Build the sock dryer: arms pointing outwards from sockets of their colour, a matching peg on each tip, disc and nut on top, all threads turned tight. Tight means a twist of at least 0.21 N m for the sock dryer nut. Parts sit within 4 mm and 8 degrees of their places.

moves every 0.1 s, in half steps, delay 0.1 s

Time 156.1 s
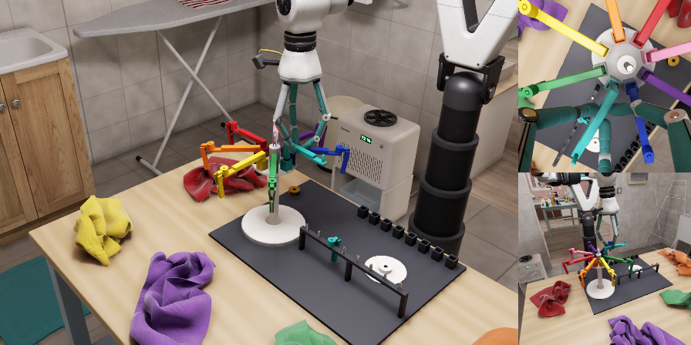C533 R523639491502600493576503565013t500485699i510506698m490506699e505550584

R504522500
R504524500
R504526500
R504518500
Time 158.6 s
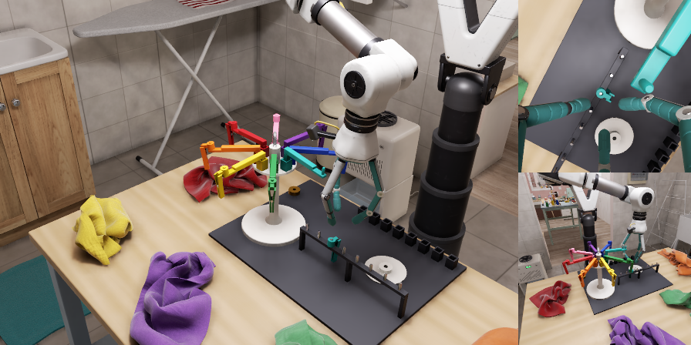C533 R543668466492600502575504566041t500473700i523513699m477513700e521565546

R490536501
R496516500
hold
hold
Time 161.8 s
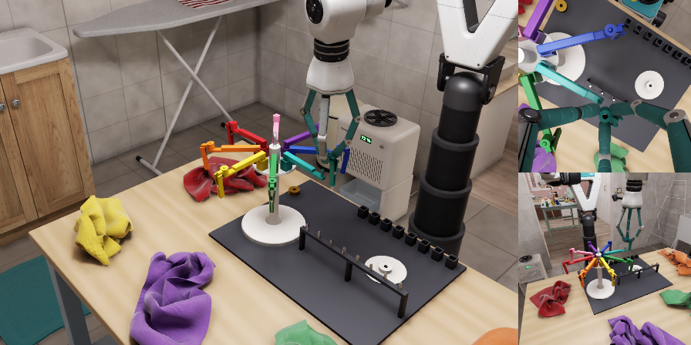C533 R535634475504600505567501426013t500487699i511506699m489507700e515544559

Rt500502500
hold
hold
Ri496498499
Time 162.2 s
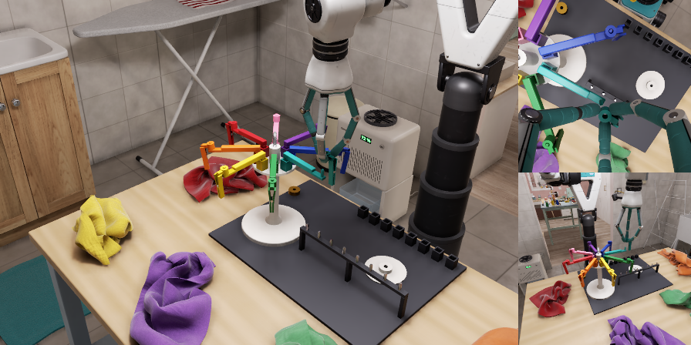C533 R535634475504600506566502425013t500487700i511506699m489507700e515544560

hold
R502508500504498504500m503499499
R502520502507494509500t500502499
R502530502507494509500
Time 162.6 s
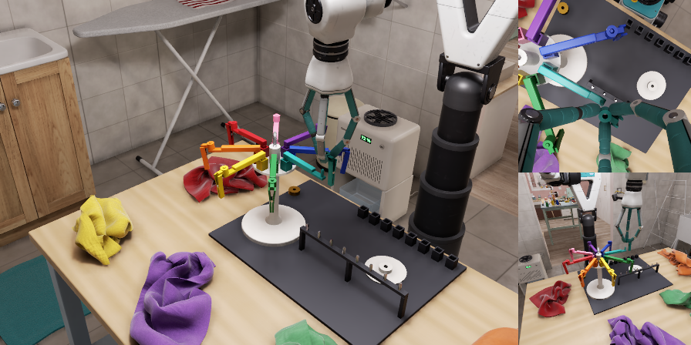C533 R535634475502600507567503426013t500487700i511506700m489507700e515544559

R502532502
R502528502502498504500
R502524504
R504522502
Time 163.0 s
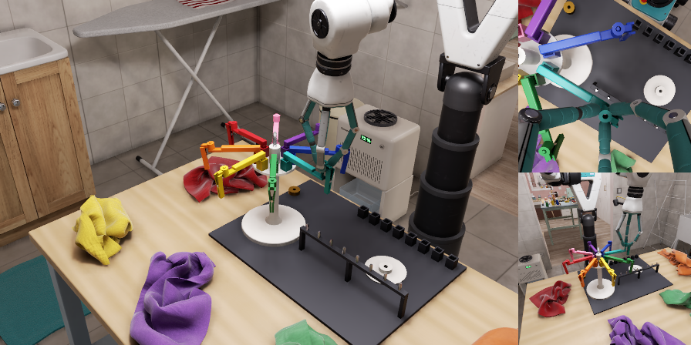C533 R534640476499600510568508427013t500488699i511506700m489507700e516546556

R504522500502500502500i496497498
R504518498507500509500m503498499
R506512496515500513500i495498498
R506506496515500513500
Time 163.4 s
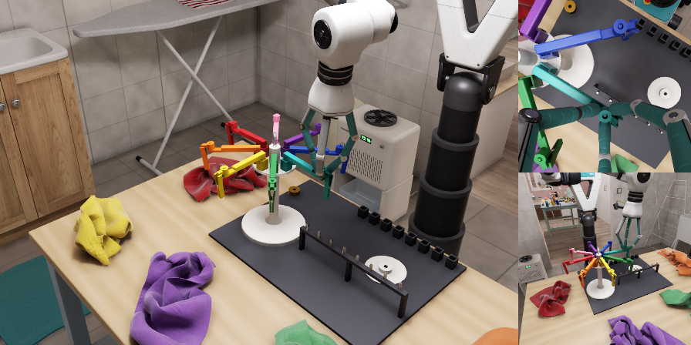C533 R534644476496599512568511428013t500487700i511506699m489506699e517548555

hold
hold
Ri496498499
hold
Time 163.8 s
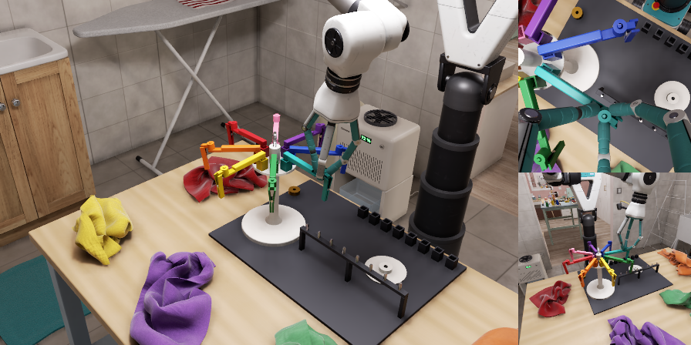C533 R534644476492598518567518429013t500487700i511506699m489506699e520548550

R504498500i496497499m504500499
Ri496497499
hold
hold
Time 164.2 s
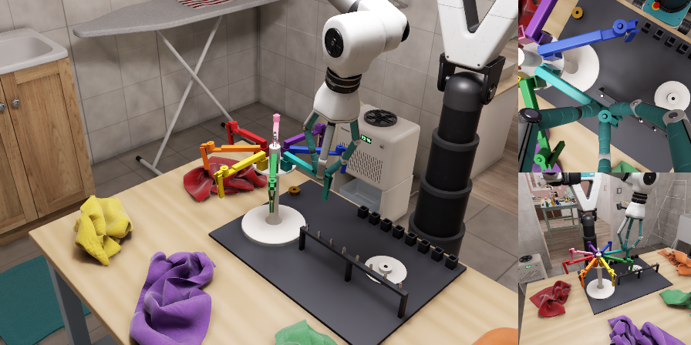C533 R534644476492598517567519429013t500487700i511506700m489506699e520548550

R504498500500496500500
R504498500500492500500t500503499
hold
hold
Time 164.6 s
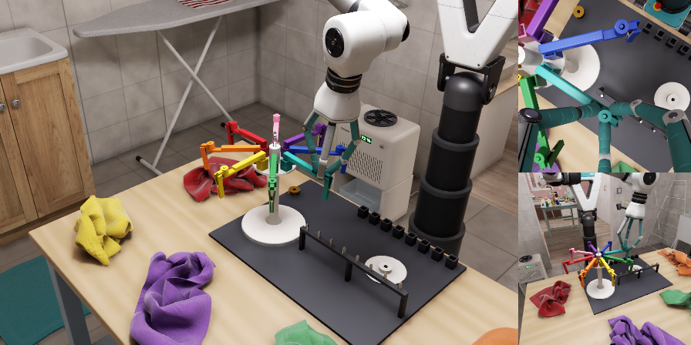C533 R534644476491598517569518430013t500487699i511506700m489506699e520548550

hold
Rt500500499i498499499m501501499
Rt500498499i500500499m499501499
Rt500497500m498502499
Ri500501499
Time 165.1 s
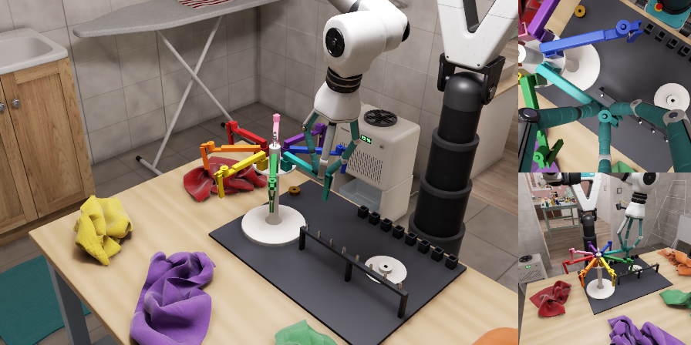C533 R534644476491598517570518431015t500486699i511506699m488507699e520548550

Rt500498501i501501500m498501501
Ri503502501
hold
hold
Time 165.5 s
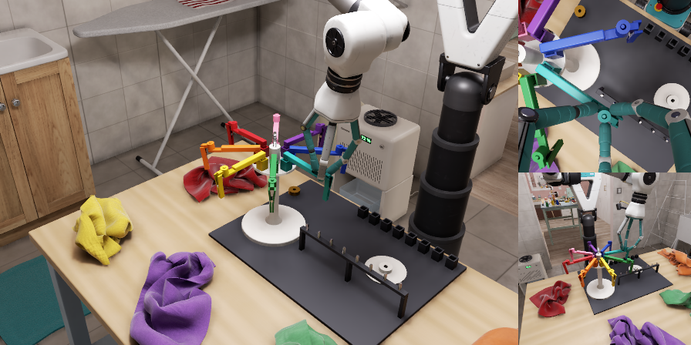C533 R534644476491598517570518431019t500484700i513508699m486509700e520548550

R502492500t500495500i505503500m495502500e502492500
R502484500t500489500i510505500m491505500
R504472500t500485500i513507500m487507500
R508460501
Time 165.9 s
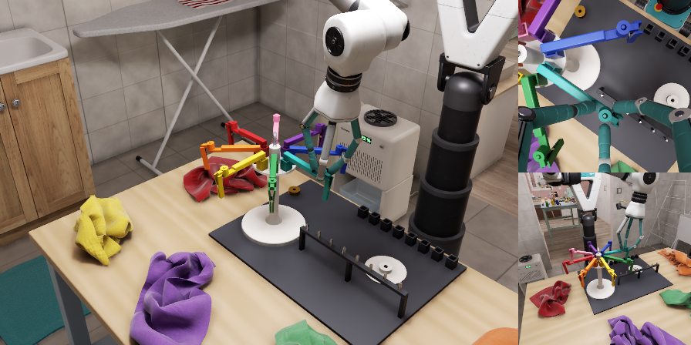C533 R534643476491598517570518431035t500476700i520512700m480512700e521547550

R530454498496500498500
R556462496494500498500i502501500m498501500
R581504490488498495500
R595552483484498493500e503524488
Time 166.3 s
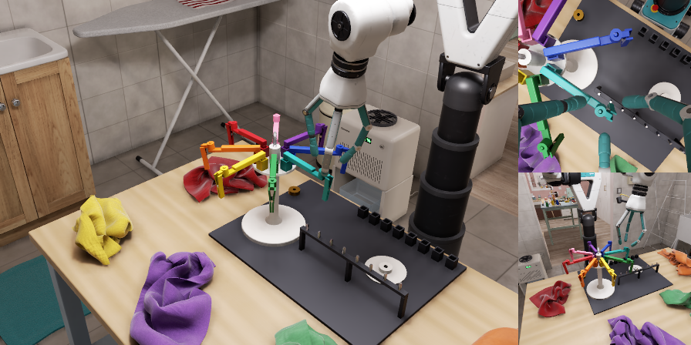C533 R539637475492599515570516431052t500468700i528516700m472516700e521544550

R592596478483498491500e501550480
R582618476483498489500e502568476
R574630475485498491500e504580474
R566634475486498493500e510584471
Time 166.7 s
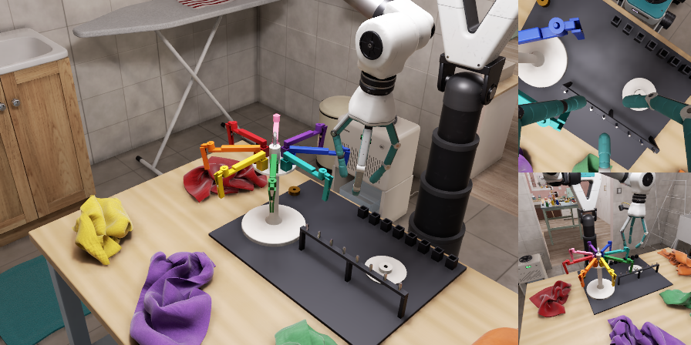C533 R554653471497600505572506430052t500468700i528516700m472516700e522553546

R562634474490500495500e521584463
R554630474
R546616475
R538596479
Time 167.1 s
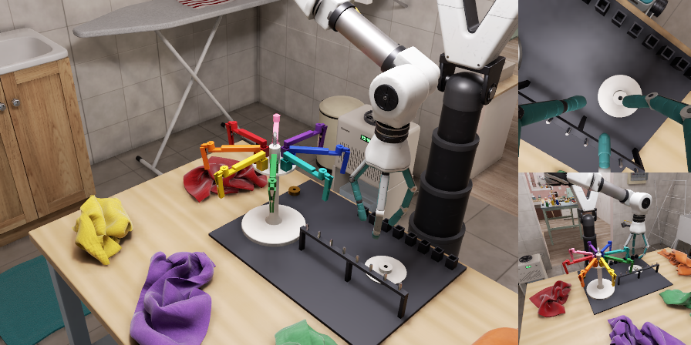C533 R563673467500600501572501430052t500468700i528516700m472516700e525564541

R527574484
R521554489
R512532495
hold
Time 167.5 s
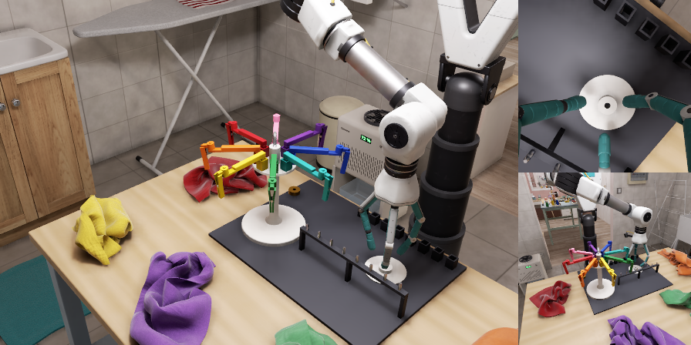C533 R569689463500600501572501430052t500468700i528516700m472516700e530576536

hold
hold
hold
R502512500t500506500i495497500m505497500e502504500
R504524500t500512500i490494500m510494500e506512496
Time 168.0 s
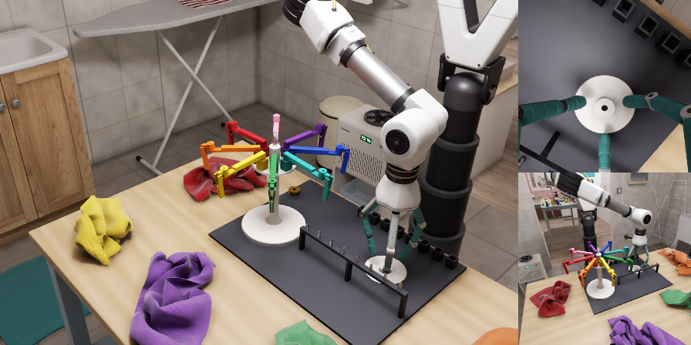C533 R569690463500600500572500430052t500468700i528516700m472516700e530576536

R504532500t500513500i489494500m511494500e506518498
R504528500t500502500i498499500m502499500e506520498
R502518500t500506498i493496498m507496498e504514498
Rt500503500i498499500m503499500
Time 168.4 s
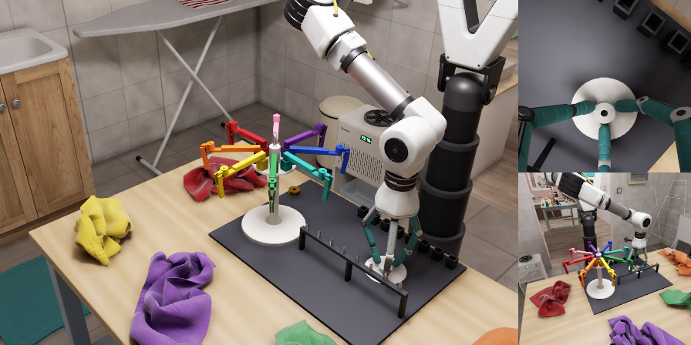C533 R569695463500600500572500430029t500480700i518510700m482510700e532579535

Rt500503499i497498499m503498499
Rt500505498i493496498m506497498
Rt500509497i488493496m511494496
Ri488493496m511493496
R504498500
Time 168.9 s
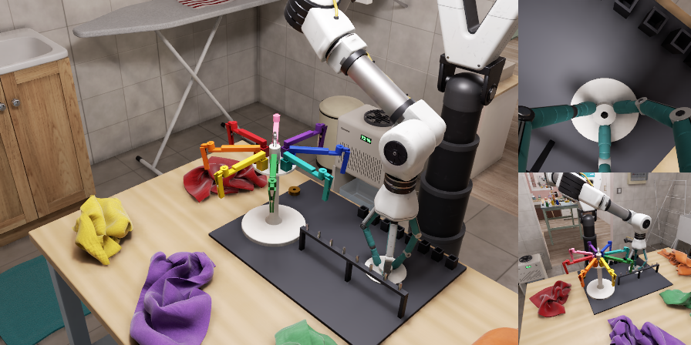C533 R569696463500600500572500430023t500482698i515509698m485509698e532579535

R504494500
R504478498
R506454496t500509497i490493496
R506418496500502500500
